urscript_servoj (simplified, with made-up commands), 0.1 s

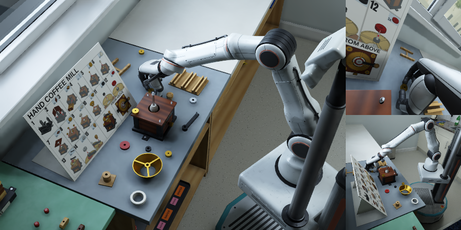R joints -20 22 104 -43 27 46, 691 194 -1, 1 0 -100, 100 -5 0, 7, tips 24 45 154, 25 84 157, 9 62 92, -14 58 82, -30 58 74. Torso joints 346. Base. Camera -442 979 1389, 52 -42 -74, -63 -78 -1
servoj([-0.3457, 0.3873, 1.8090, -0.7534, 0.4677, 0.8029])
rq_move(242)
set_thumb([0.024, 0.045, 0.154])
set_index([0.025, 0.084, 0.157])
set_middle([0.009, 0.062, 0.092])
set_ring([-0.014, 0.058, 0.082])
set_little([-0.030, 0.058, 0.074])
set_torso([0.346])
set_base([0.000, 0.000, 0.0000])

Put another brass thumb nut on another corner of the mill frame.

servoj([-0.3426, 0.3540, 1.8042, -0.6710, 0.4803, 0.6844])
rq_move(255)
set_thumb([0.025, 0.050, 0.153])
set_index([0.026, 0.079, 0.154])
set_middle([0.009, 0.063, 0.090])
set_ring([-0.014, 0.060, 0.080])
set_little([-0.030, 0.059, 0.072])
set_base([0.000, 0.000, -0.0002])
